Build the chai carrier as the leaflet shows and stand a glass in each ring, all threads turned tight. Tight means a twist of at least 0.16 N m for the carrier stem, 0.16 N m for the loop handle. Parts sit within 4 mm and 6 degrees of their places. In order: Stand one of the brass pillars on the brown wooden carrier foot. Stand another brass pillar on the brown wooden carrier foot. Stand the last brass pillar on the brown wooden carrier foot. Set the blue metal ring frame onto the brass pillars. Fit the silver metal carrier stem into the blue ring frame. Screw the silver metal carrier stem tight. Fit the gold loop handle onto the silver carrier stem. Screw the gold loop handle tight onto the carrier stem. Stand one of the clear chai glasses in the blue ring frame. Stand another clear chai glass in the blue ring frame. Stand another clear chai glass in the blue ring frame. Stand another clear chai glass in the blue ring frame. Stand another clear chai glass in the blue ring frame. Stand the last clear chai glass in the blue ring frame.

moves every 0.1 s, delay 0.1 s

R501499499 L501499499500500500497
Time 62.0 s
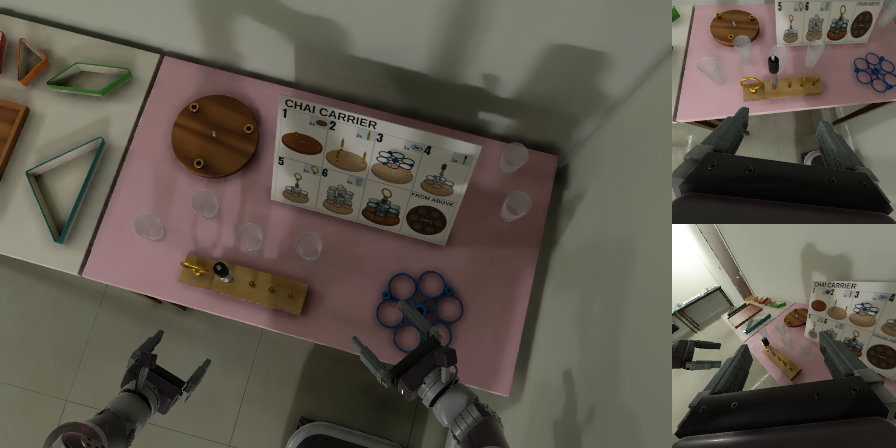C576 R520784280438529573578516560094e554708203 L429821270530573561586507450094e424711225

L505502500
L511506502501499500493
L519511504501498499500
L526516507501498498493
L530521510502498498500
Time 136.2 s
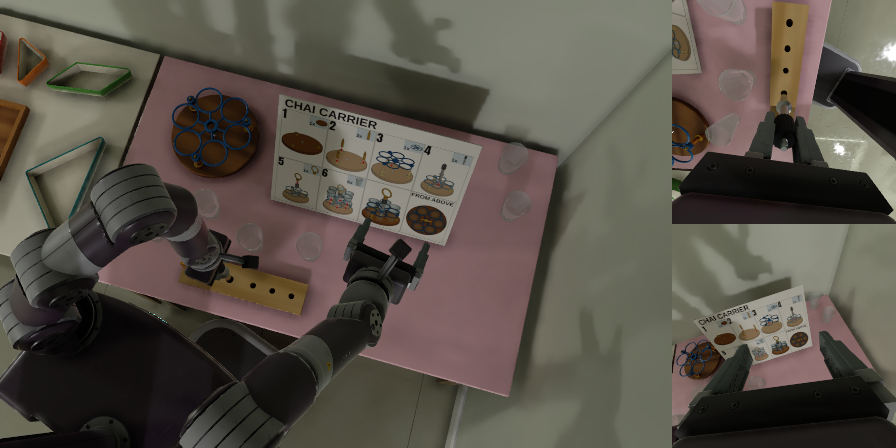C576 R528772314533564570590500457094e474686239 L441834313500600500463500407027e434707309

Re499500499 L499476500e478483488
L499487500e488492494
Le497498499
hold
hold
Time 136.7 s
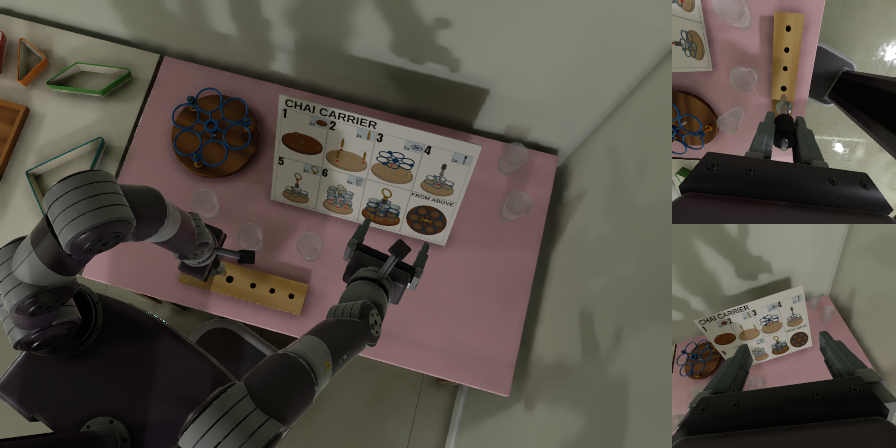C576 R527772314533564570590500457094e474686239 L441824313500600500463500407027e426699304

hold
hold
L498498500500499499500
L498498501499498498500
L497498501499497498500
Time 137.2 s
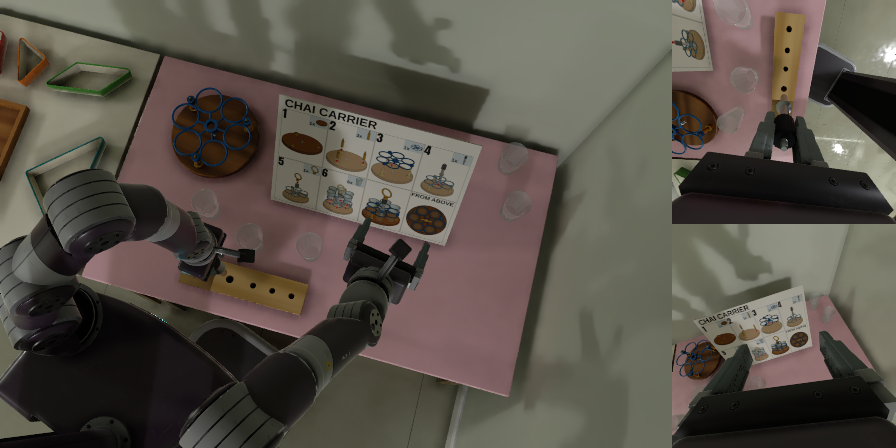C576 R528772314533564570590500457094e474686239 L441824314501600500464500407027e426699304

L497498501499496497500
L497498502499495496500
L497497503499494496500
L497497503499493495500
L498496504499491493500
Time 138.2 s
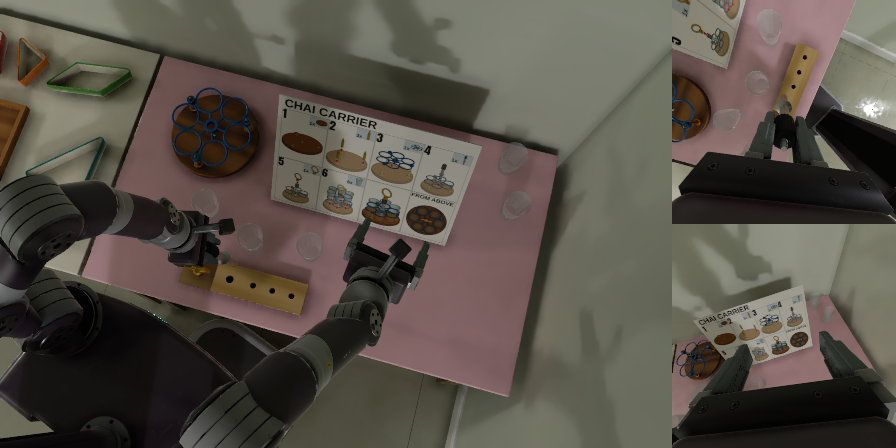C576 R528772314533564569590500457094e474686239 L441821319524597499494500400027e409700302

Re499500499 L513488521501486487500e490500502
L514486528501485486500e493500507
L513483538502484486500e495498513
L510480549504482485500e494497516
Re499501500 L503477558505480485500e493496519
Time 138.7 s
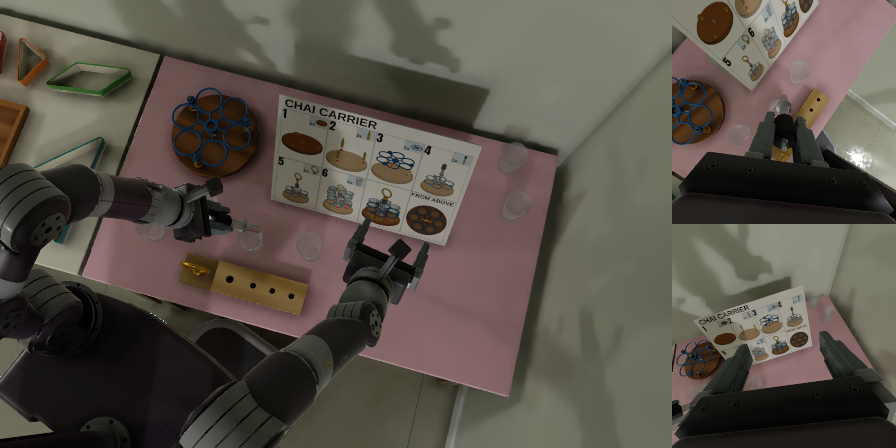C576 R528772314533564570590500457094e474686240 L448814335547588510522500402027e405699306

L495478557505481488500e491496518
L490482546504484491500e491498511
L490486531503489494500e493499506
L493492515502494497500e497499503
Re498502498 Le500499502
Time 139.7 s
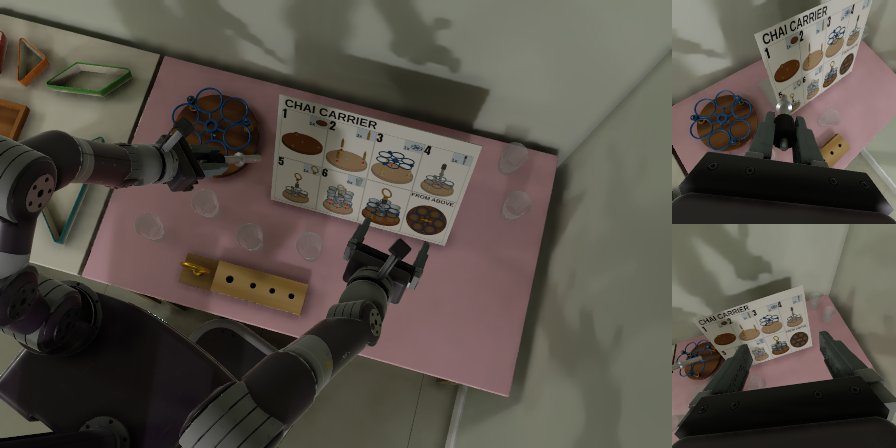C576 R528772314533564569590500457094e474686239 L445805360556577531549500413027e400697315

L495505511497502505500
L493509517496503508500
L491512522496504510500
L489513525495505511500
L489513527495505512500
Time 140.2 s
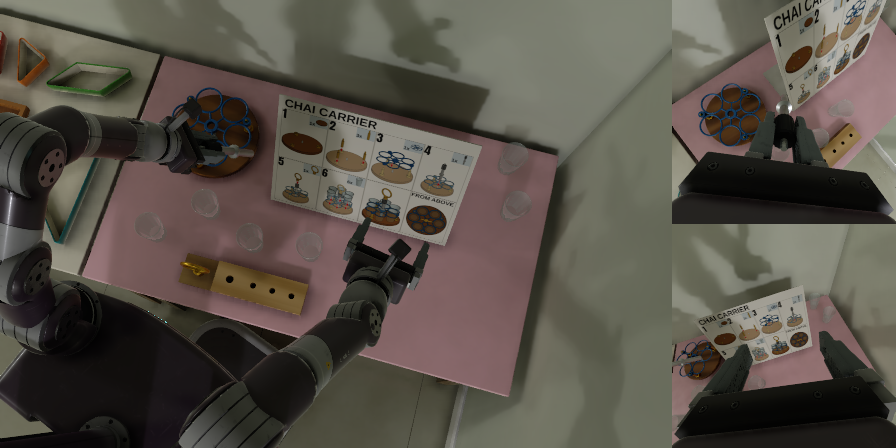C576 R528772314533564570590500457094e474686239 L442810369546586522544500410027e402699323

L488513527495505512500
L488513527495505512500
L488513527496506513500
L488513528497506513500
L488513528497505513500
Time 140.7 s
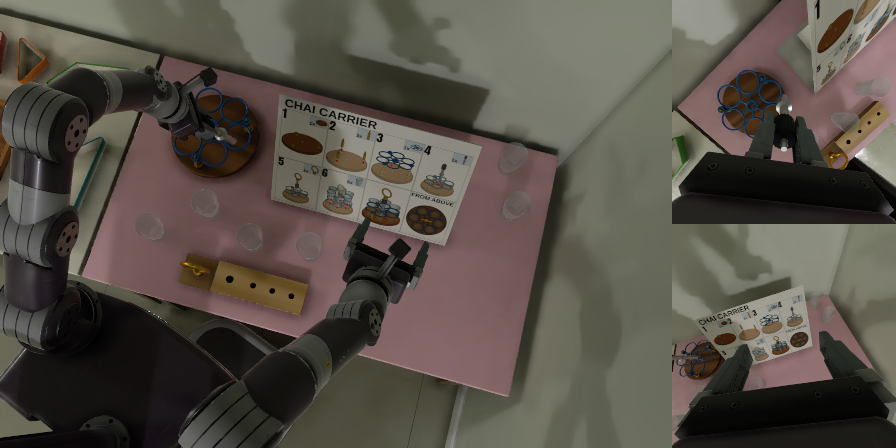C576 R527772314533564569590500457094e474686239 L435819384527596509534499406027e405707337

L488512527497505513500
L488511526497505513500
L489510522498504511500
L493506515499503508500
L496503508499502505500
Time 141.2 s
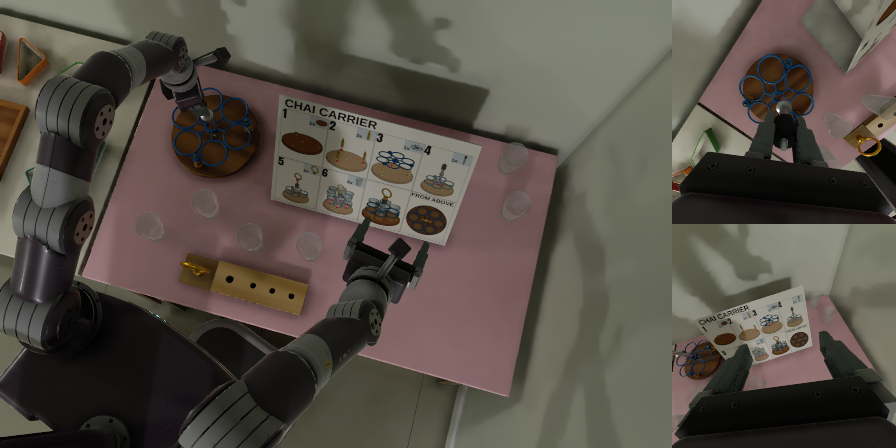C576 R527772314533564569590500457094e474686239 L429826399505600501526500403027e409721347

L498500504
L499499503500501501500
L499500502500501501500
L500500500500501501500
L500498499
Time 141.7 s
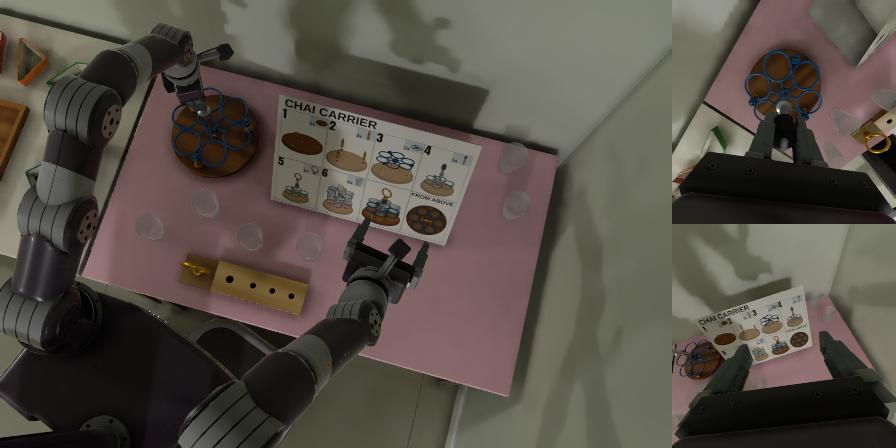C576 R527772314533564569590500457094e474686239 L428827401501600500524500403027e410726349

L500498499
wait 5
L500498498
hold
hold
L500498499
hold
hold
hold
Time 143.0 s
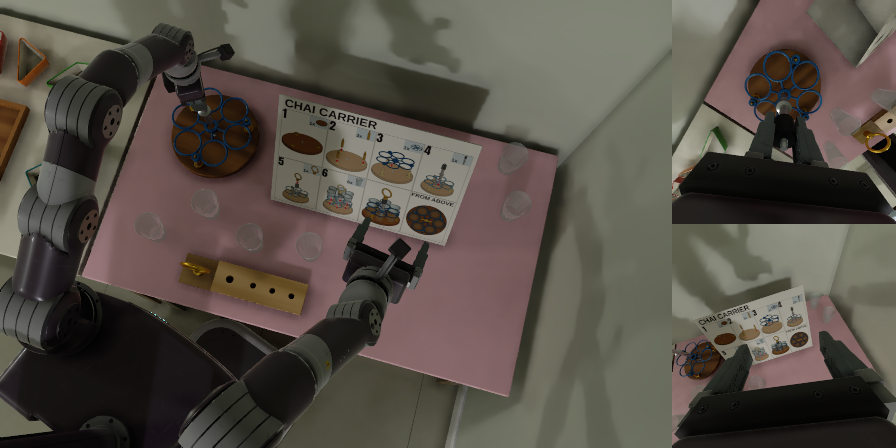C576 R527772314533564569590500457094e474686239 L428827401500600500524500403027e410726349

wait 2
L500499499
L500501498
L500503498499500500500
L500504498
L499506499
L499508498
L500509498
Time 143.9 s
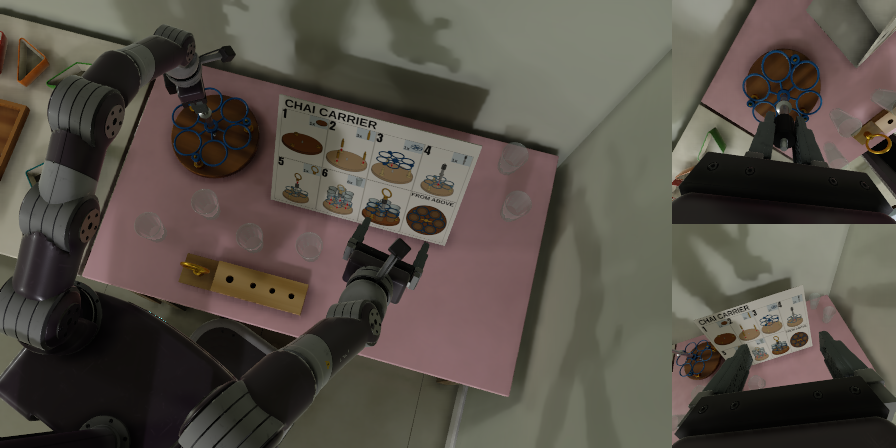C576 R527772314533564569590500457094e474686239 L428830401500600499524499403027e410728350

L500508499
L500505499
hold
hold
hold
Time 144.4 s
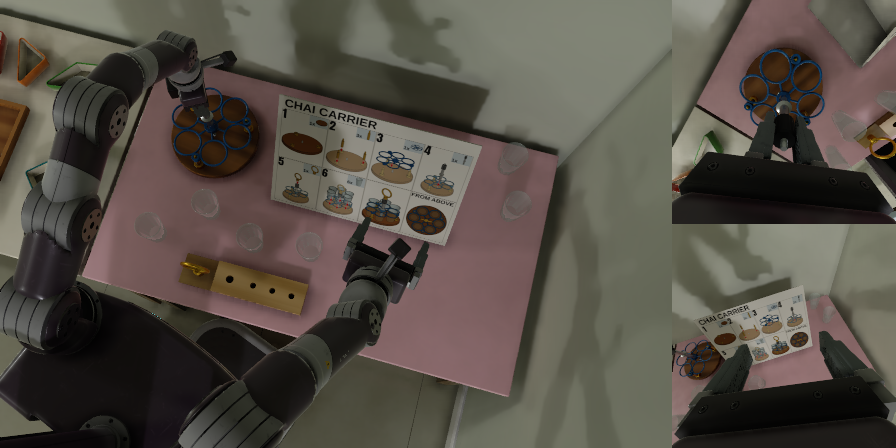C576 R527772314533564569590500457094e474686239 L428834401500600499524499403027e411730351

L499505499
L499512499
L500514499
L500513499
L499507499
hold
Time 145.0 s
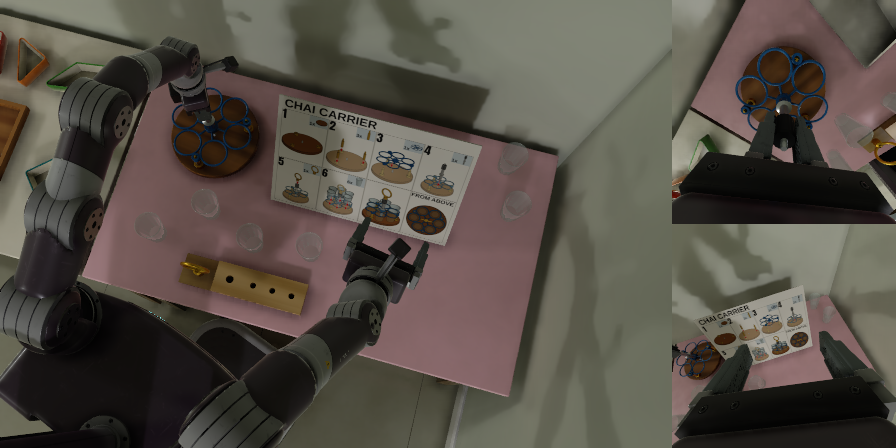C576 R527772314533564569590500457094e474686239 L428840401500600499524499403027e411735353

hold
hold
L500499499
hold
hold
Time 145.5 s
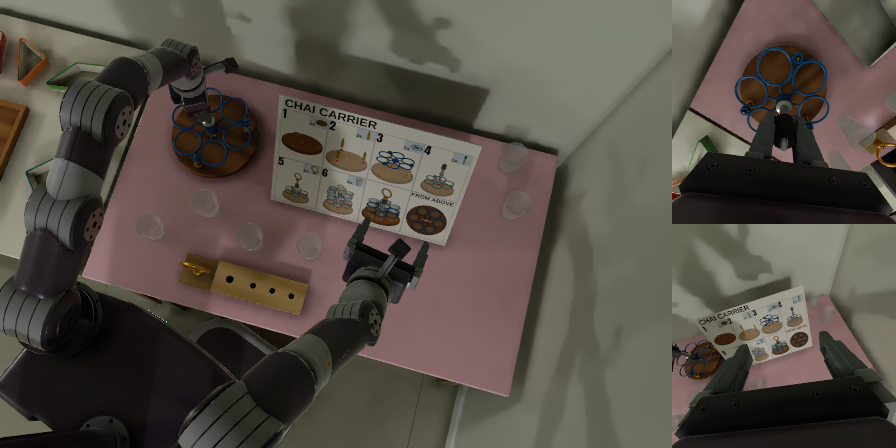C576 R527772314533564569590500457094e474686239 L428841401500600499524499403027e411735353

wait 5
L499499500
L499500500
hold
L500500499
L500502499
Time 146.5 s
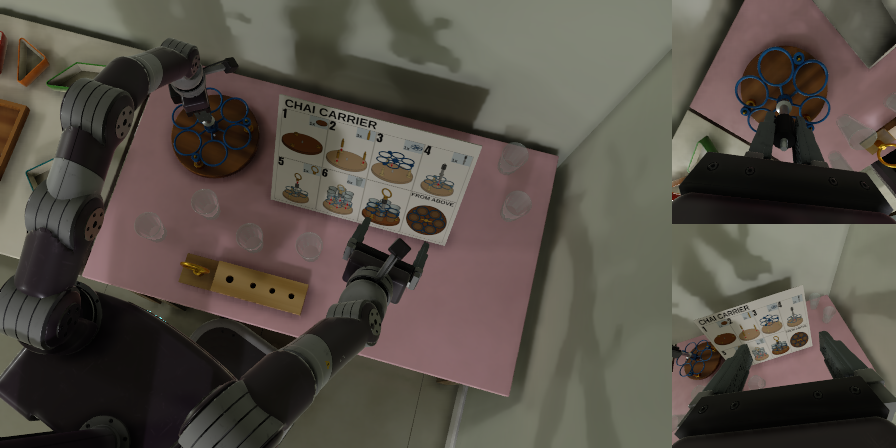C576 R527772314533564569590500457094e474686239 L428841401500600499524499403027e411736353

L500503498
L499504498
hold
hold
L500498499
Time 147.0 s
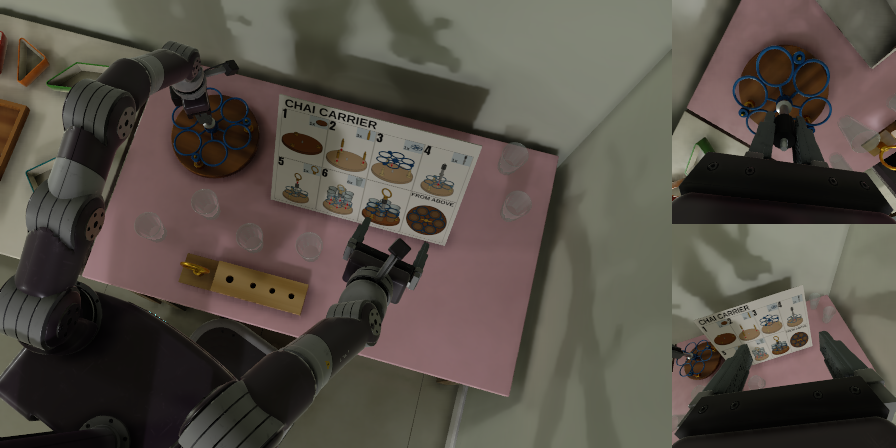C576 R527772314533564569590500457094e474686239 L428843401500600499524499403027e411737354

hold
L500499499
L500502499
L500505499500501501500
L500504499500506500500
L499502499500514500500
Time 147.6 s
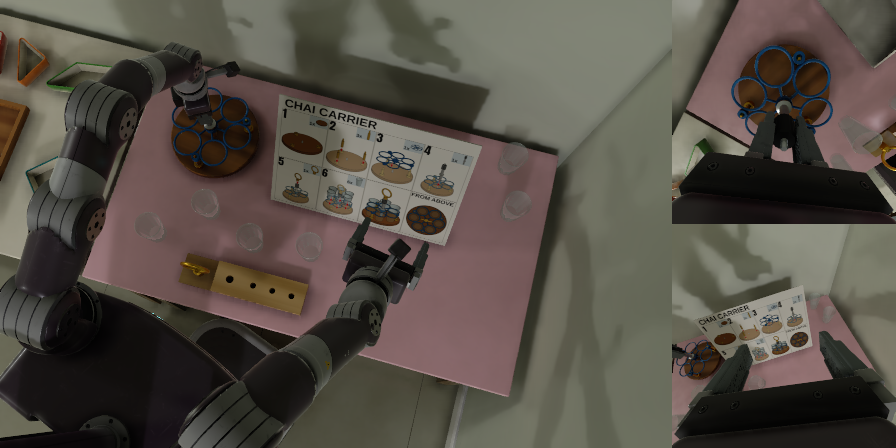C576 R527772314533564570590500457094e474686239 L428845401500600500522500402027e412738354

L500501500500530500500
L500502500500546500500
L500502500500553500500
L499502500500555499500
L499502500500555499500
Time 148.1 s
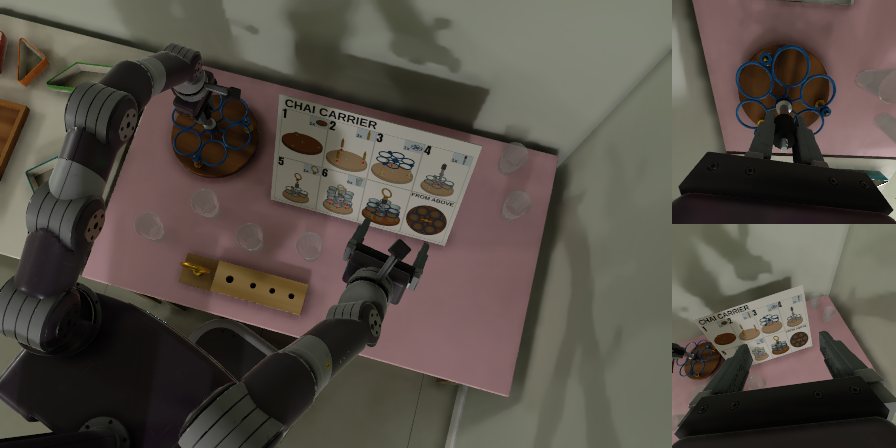C576 R527772314533564570590500457094e474686239 L428845401500600500451500413027e412738354

L500501500500555500500
L500501500500555500500
L499501500500555500500
L499501500500555500500
L499501500500555500500
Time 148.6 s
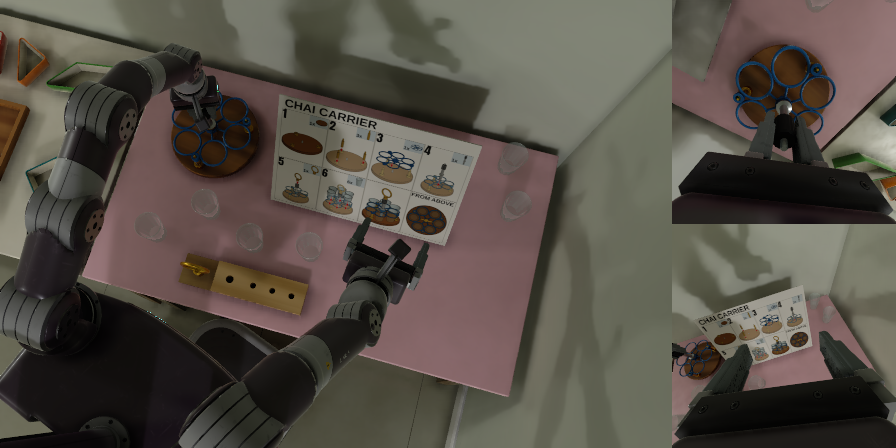C576 R528772314533564569590500457094e474686239 L428845401500600500400500498027e412738354

L499502500500555500500
L499502500500555500500
L499502500500555500500
L499502500500555500500
L499502500500555500500
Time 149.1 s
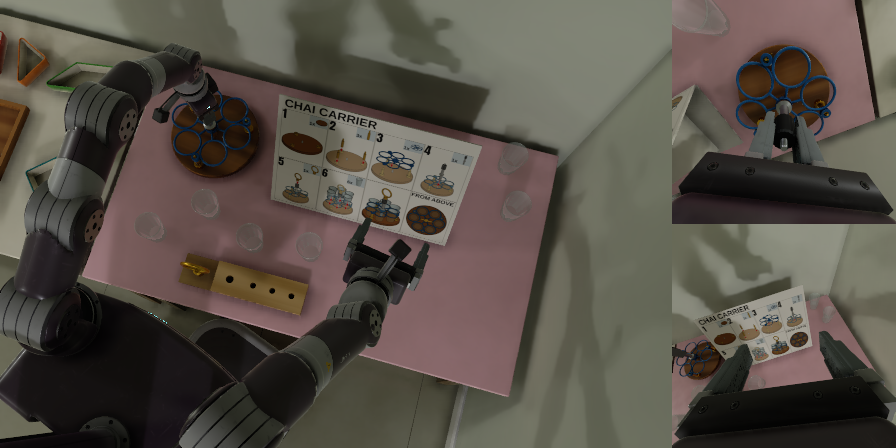C576 R528772314533564570590500457094e474686239 L428845401500600500448500585027e411739354

L499502500500555500500
L499502500500555500500
L499501500500555500500
L499501500500555500500
L499501500500555500500
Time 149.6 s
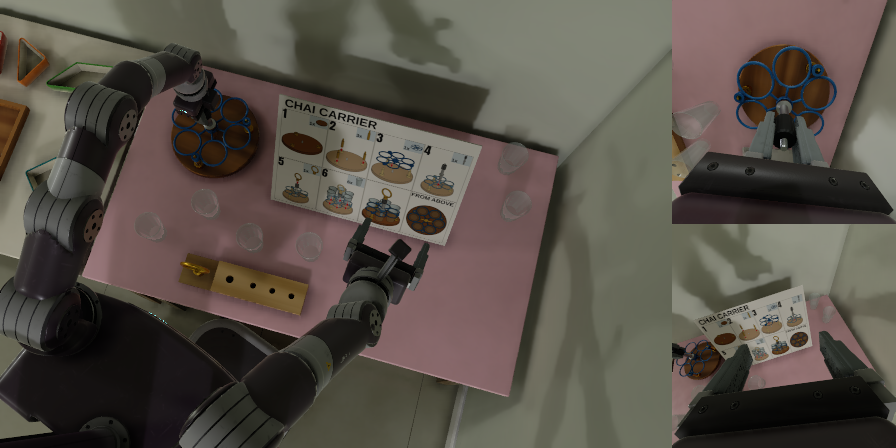C576 R528772314533564570590500457094e474686239 L428845401500600500547500588027e411739354

L499501500500555500500
L499501500500555500500
L499502500500555500500
L499502500500552500500
L499501500500533500500
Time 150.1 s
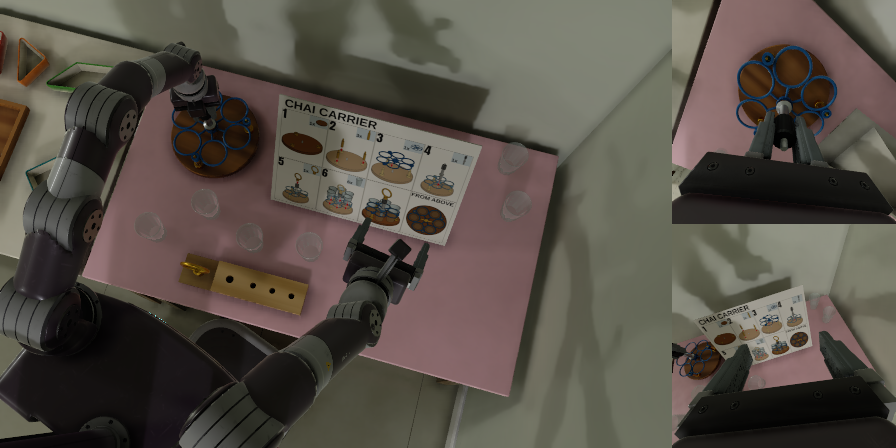C576 R528772314533564570590500457094e474686239 L428845401500600500600500505027e411739354

hold
hold
hold
L500500499500500500517
L500499499500497500500
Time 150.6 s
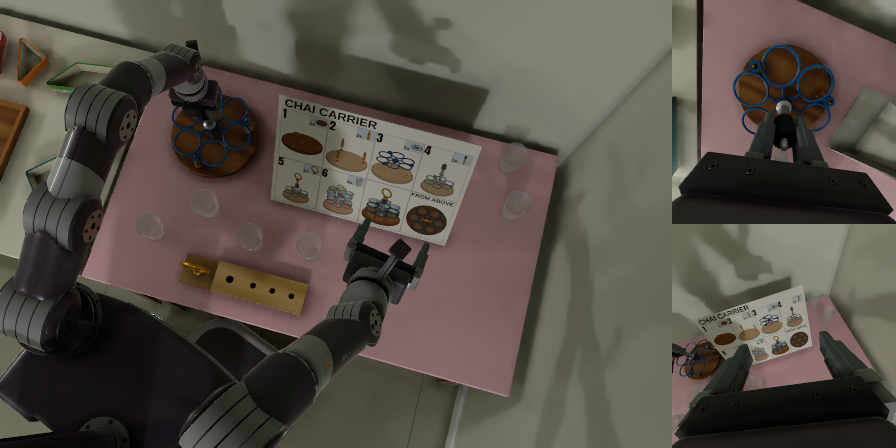C576 R528772314533564570590500457094e474686239 L428845401500600500599500486032e411739354

L500498499500479500500
L500498498500459500500
L500498498500450500500
L500498498500449500500
L499499499500449500500
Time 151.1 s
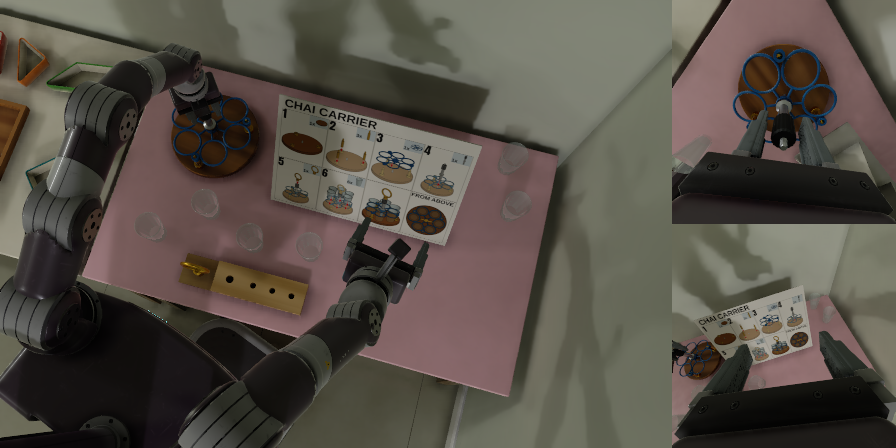C576 R527772314533564569590500457094e474686239 L428845401500600500589500546044e411738353

L499500499500449501500
L500499499500449501500
L500499499500449500500
L500499499500449500500
L500499499500449500500
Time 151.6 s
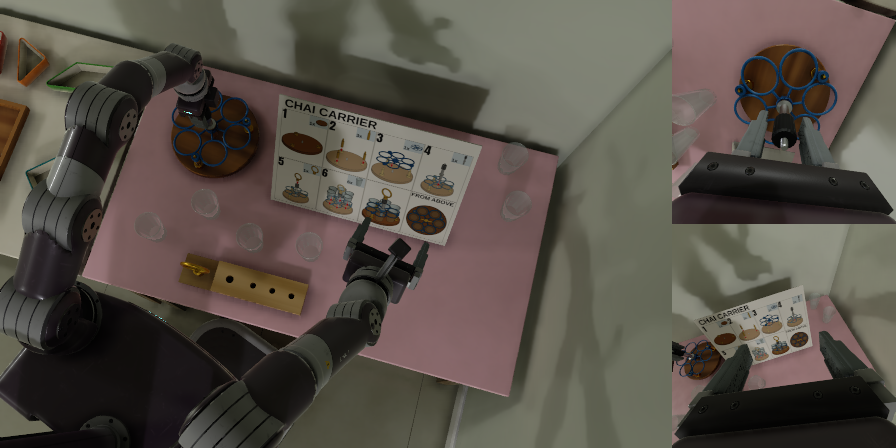C576 R527772314533564569590500457094e474686239 L428845401500600500512500599044e412738353

L500499499500449500500
L500499499500449500500
L499499499500449500500
L499499499500449500500
L500499499500448500500
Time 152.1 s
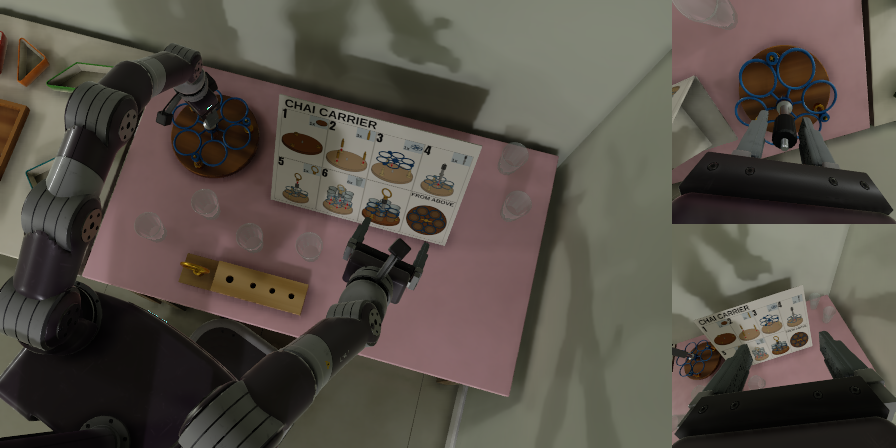C576 R527772314533564569590500457094e474686239 L428845401500600500425500566044e411739353

L500499499500448500500
L500499499500449500500
L500499499500449500500
L500499499500449500500
L499499499500449500500
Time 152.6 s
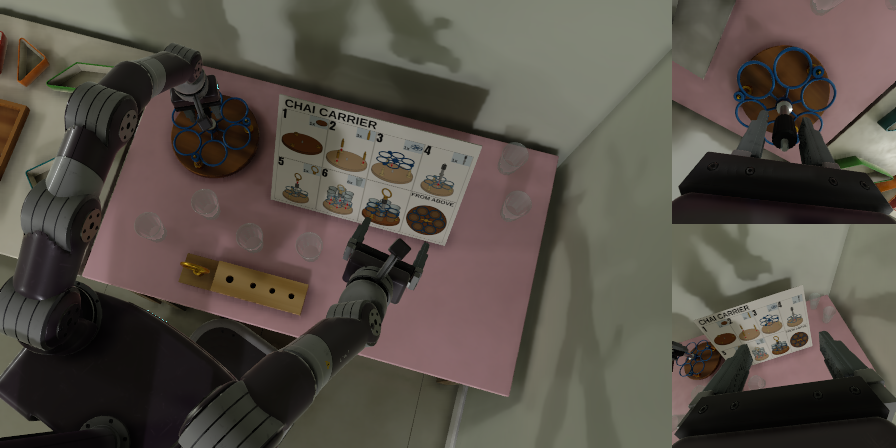C576 R527772314533564569590500457094e474686239 L428845401500600500404500474044e411739353

L499499499500449500500
L500499499500449500500
L500499499500449500500
L500499499500449500500
L500499499500449500500
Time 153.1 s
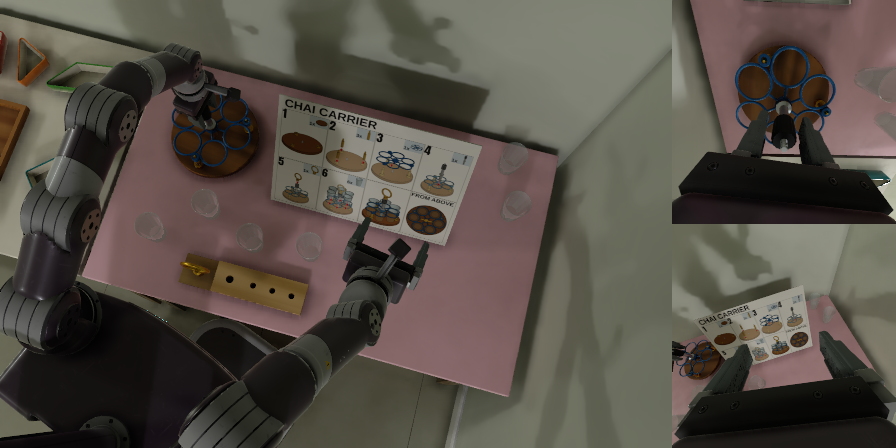C576 R527772314533564569590500457094e474686239 L428845401500600500468500405044e411739353

L500498499500449501500
L499498499500449501500
L500499499501449500500
L500499499501449500500
L500499499500453500500
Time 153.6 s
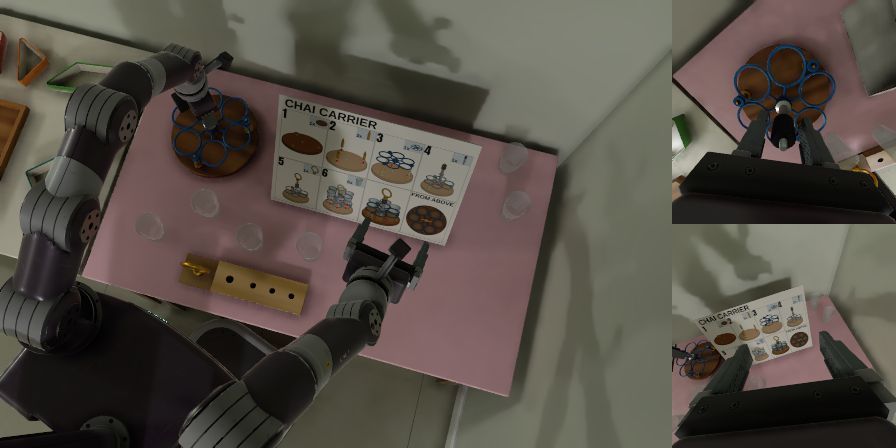C576 R527772314533564569590500457094e474686239 L428845401500600500560500420044e411739353

L500499499500471500500
L499499499500490500500
hold
L500499499500500500460
L500499499500500500460
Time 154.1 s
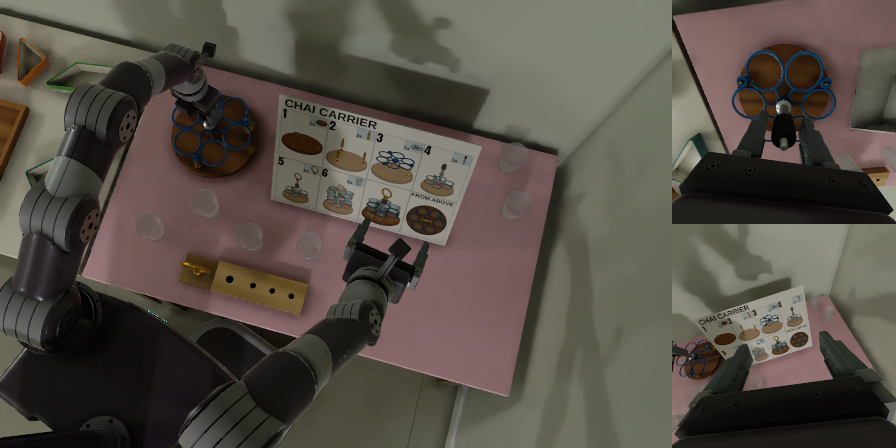C576 R527772314533564569590500457094e474686239 L428845401500600500585500447044e411739353

L500499499500500500460
hold
L500499499500502500500
L500500499500508500500
L500502499500517500500
L500502499500533500500
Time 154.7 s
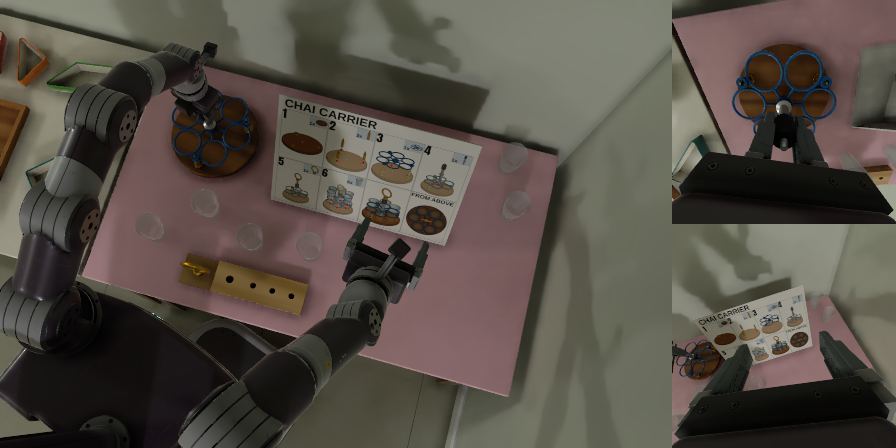C576 R527772314533564569590500457094e474686239 L428845401500600499582500443027e411739353

L500502499500547500500
L500502499500553500500
L500502499500554499500
L500502499500554499500
L500502499500554499500
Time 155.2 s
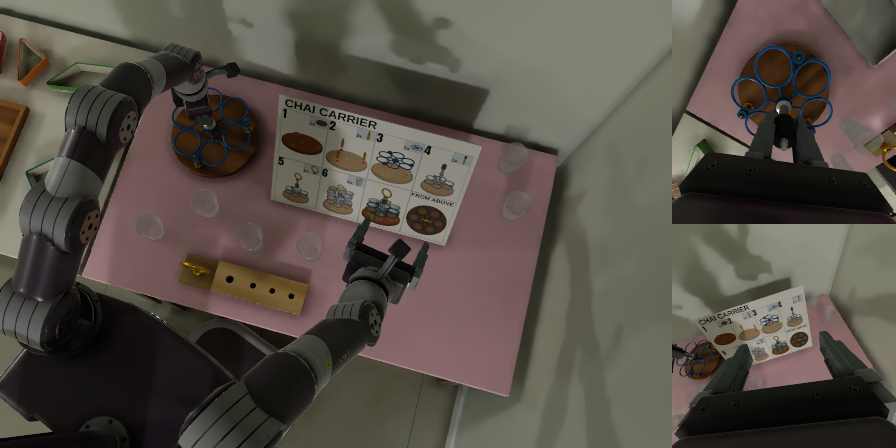C576 R527772314533564569590500457094e474686239 L428845401499600500512500401027e411739353

L500502499500554499500
L500502499500554499500
L500502499500554499500
L500502499500554499500
L500502499500554500500
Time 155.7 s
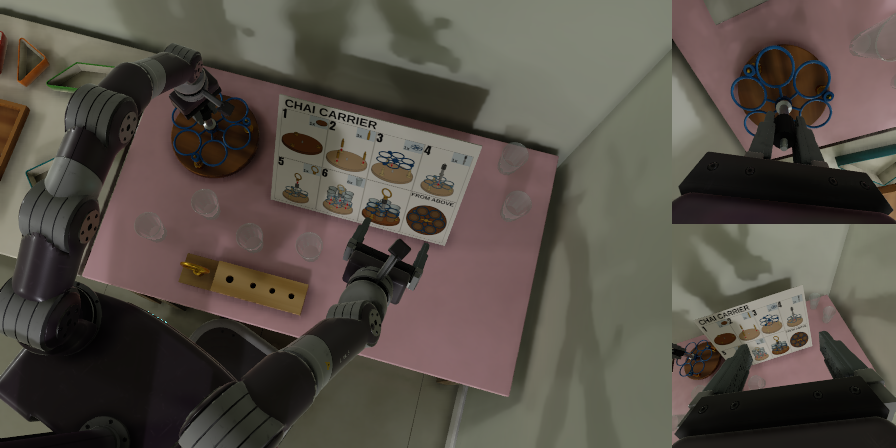C576 R527772314533564569590500457094e474686239 L428845401499600500422500437027e411739353

L500502499499554500500
L500502499499554500500
Re500501500 L500502498499554500500e501500503
L500502498499554500500
L500502498499554500500
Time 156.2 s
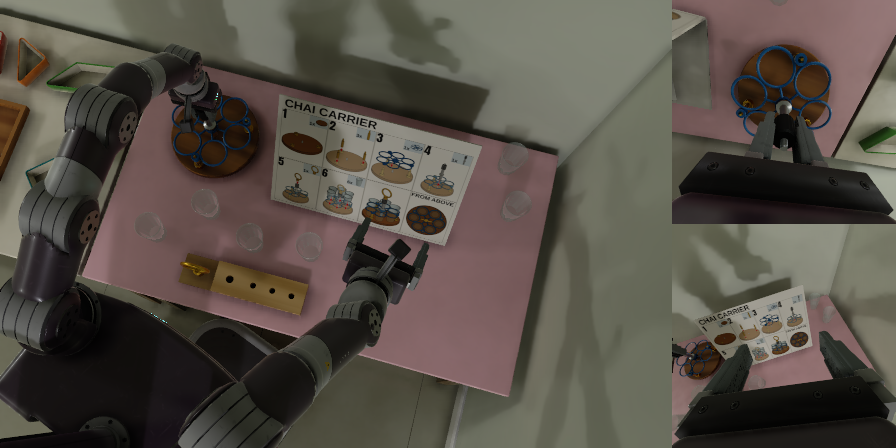C576 R527772314533564570590500457094e474686239 L428845401500600500406500534027e412739353

L500502498499554500500
L500502498499554500500
L500502498500554500500
L500502498500554500500
L500502499499554500500
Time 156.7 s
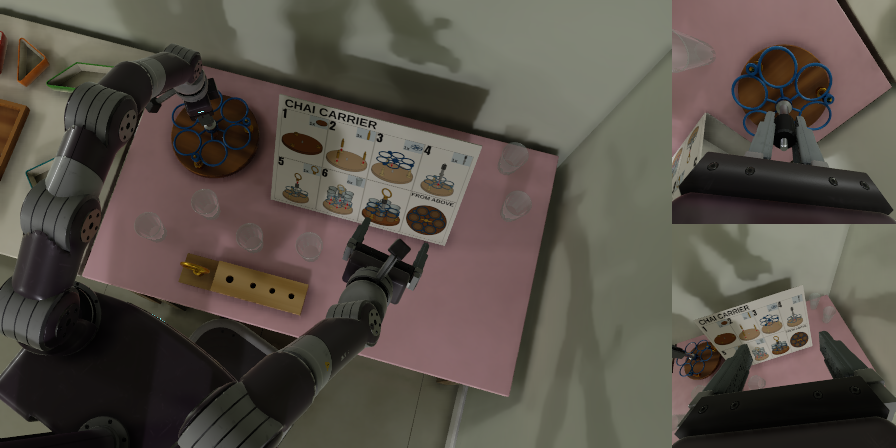C576 R527772314533564569590500457094e474686239 L428845401500600500480500598027e412739353

L500502499500554500500
L500502498500555500500
L500502499500554500500
L500502499500554500500
L500502498500554500500
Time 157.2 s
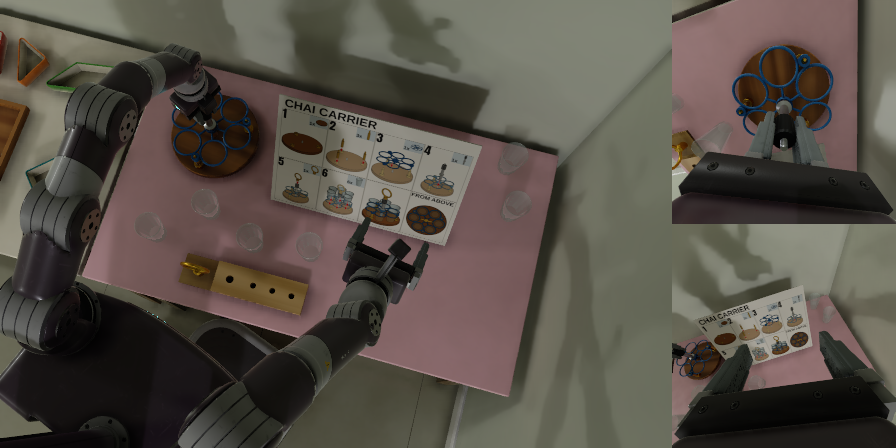C576 R527772314533564569590500457094e474686239 L428845401500600500573500568027e411739353

L500502499500554500500
L500502499500550500500
L500502498500532500500
hold
hold
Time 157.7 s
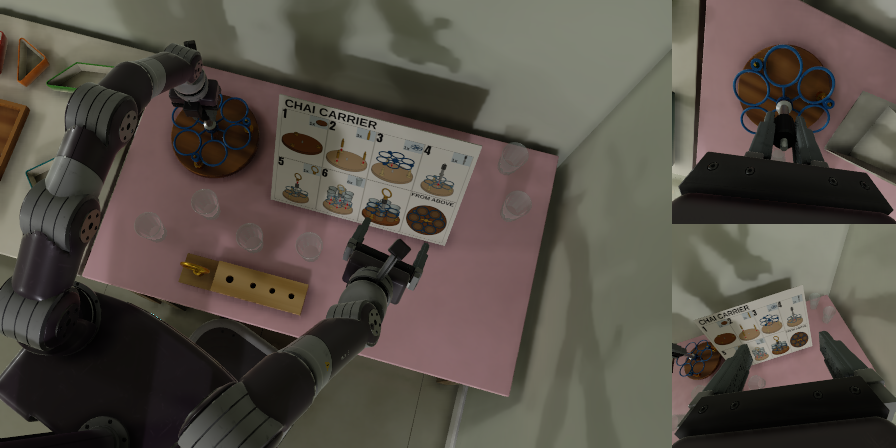C576 R527772314533564569590500457094e474686239 L428845401500600500599500488027e412739353

hold
L500500499500500500517
L500499499500497500500
L500498499500479500500
L500498498500459500500
